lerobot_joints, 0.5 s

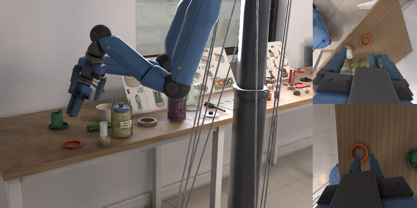R joints -8 14 85 16 -76 -35, 594 -77 130, 34 33 -88, 68 -74 -1, 27. L joints -20 10 116 1 -106 92, 509 57 256, 32 -13 -94, 89 -28 35, 94. Torso joints 815. Base. Camera 233 1425 597, 1 -96 -27, -100 -1 0
{"right_j1.pos": -8.5, "right_j2.pos": 14.1, "right_j3.pos": 84.6, "right_j4.pos": 16.5, "right_j5.pos": -75.7, "right_j6.pos": -34.7, "right_grip.pos": 29, "left_j1.pos": -19.9, "left_j2.pos": 10.3, "left_j3.pos": 115.6, "left_j4.pos": 1.0, "left_j5.pos": -105.6, "left_j6.pos": 92.4, "left_grip.pos": 100, "t1.pos": 815.4, "forward.pos": 0.0, "left.pos": 0.0, "turn_left.pos": 0.0}

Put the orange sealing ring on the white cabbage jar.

{"right_j1.pos": -7.5, "right_j2.pos": 17.9, "right_j3.pos": 68.3, "right_j4.pos": 21.9, "right_j5.pos": -64.7, "right_j6.pos": -47.9, "right_grip.pos": 29, "left_j1.pos": -19.8, "left_j2.pos": 10.3, "left_j3.pos": 115.6, "left_j4.pos": 1.1, "left_j5.pos": -105.6, "left_j6.pos": 92.4, "left_grip.pos": 100, "t1.pos": 815.4, "forward.pos": 0.1, "left.pos": 0.1, "turn_left.pos": 0.0}
